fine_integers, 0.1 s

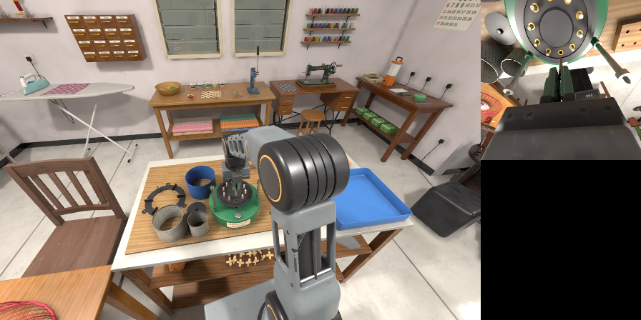R 481 8 220, 1 -1 -100, -14 -99 0, 6. Base. Camera 21 140 744, 73 -24 -64, -31 -95 0
48056,837,22050,31289,-2190,185,558,0,0,0

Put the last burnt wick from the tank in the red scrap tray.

48931,-1322,22839,30986,-2169,1335,0,0,0,-1
